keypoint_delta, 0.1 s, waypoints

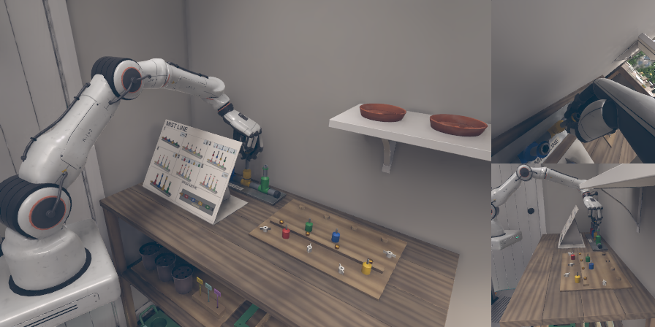R 14 485 1147, 0 100 1, 98 0 -21, 4, tips 20 53 177, 34 77 178, 9 79 177, -15 61 79, -31 59 72. Base. Camera 639, 1 41 91, 100 -2 0

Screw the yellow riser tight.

R501500501505501499495500498t506515496i498493497m500495498r500500500l501500500 B500500500
